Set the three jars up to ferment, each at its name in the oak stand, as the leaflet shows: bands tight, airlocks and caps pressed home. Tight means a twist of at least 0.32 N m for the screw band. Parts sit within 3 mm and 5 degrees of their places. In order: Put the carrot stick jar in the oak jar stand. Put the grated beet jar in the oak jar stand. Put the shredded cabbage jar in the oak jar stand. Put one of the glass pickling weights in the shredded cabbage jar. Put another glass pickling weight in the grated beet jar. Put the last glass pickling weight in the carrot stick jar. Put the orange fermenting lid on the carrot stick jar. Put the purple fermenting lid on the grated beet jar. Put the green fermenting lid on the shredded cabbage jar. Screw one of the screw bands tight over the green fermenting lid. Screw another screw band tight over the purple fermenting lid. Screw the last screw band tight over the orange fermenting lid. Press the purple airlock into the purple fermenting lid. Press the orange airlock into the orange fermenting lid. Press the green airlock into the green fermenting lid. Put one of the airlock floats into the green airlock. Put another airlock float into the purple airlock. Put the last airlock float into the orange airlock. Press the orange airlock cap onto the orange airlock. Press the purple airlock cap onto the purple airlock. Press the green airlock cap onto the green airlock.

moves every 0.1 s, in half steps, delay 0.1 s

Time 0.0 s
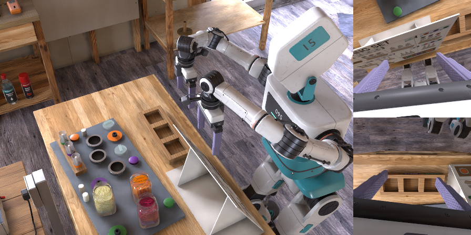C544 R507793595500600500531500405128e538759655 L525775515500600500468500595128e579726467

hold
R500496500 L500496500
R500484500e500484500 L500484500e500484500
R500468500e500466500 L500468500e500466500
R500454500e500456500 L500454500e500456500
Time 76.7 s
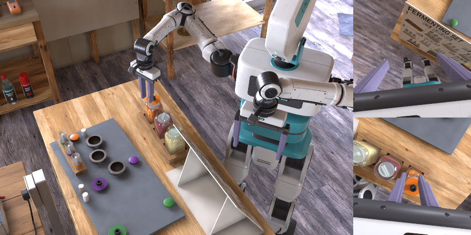C544 R464798595499600499426500567032e503732660 L560750479500600500409500542128e633701486

R449532409498496502500
R449534409498494504500
R449534409498494504500
R449534409498496504500
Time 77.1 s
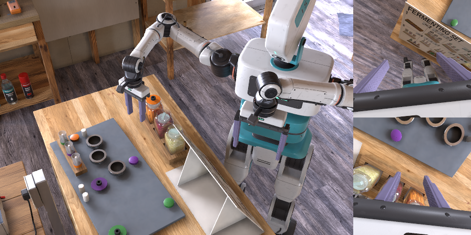C544 R453805575499600498423500564062e484737645 L560750479500600500409500542128e633700486

R449534409498496504500
R449534409496496504500
R447534411496496504500
R447534411498494504500
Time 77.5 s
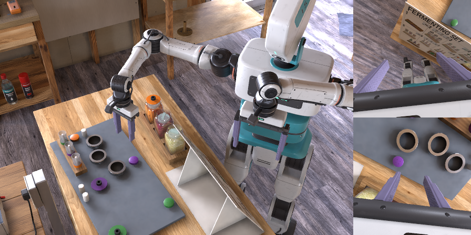C544 R442813555498600497421500562062e472746627 L560750479500600500409500542128e633700486

R447534409498494504500
R447532409498496504500
R447532411498496504500e490530401
R447532411496496504500e496522398
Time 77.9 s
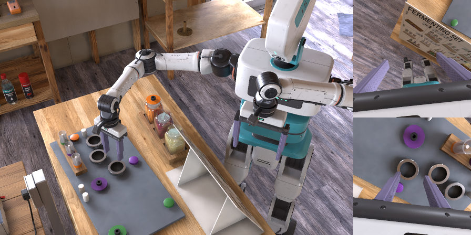C544 R431821535497600495419500559062e466756606 L560750479500600500409500542128e633700486

R445532409496496504500
R453528421498496504500
R465520442498496506500
R476512467
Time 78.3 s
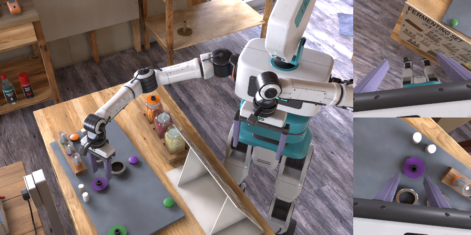C544 R421828516497600494417501556062e467761581 L560750479500600500409500542128e633701486

R487504489
hold
hold
hold
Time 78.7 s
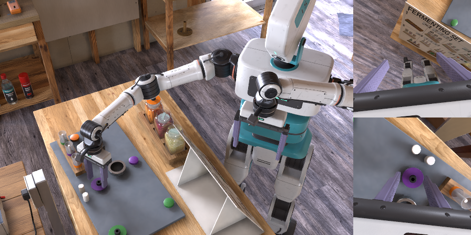C544 R418829512495600493417500555062e468761575 L560750479500600500409500542128e633701486

R500504508
R501512516500500500476
R501522512
R502528504
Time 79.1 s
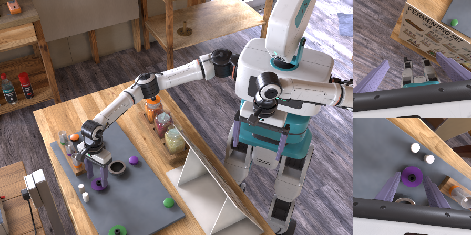C544 R418830513495600493417500555062e468761577 L560750479500600500409500542128e633701486

R500520500
R500508500
hold
R500500500500500500462
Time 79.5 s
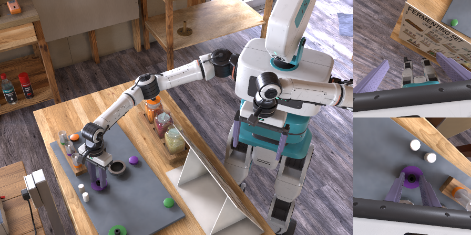C544 R418835514495600493417500555038e468763578 L560750479500600500409500542128e633701486

R500500500
hold
hold
R500498500
R500490500
